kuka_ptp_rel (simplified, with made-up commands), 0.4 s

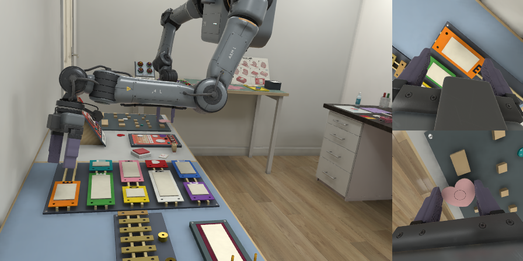R joints 56 75 -122 126 -33 -40 -138, 167 -332 854, 1 0 -100, 99 -17 1, 58. L joints 19 16 -6 80 1 -91 26, 566 390 927, 13 30 -95, 45 -87 -21, 94. Torso joints 637. Base. Camera 475 1273 1276, -27 -92 -27, -96 25 10

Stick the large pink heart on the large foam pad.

R: PTP_REL {A1 0.94, A2 -7.95, A3 5.37, A4 4.34, A5 -13.87, A6 -3.70, A7 35.98}
R: GRIP(54.0)
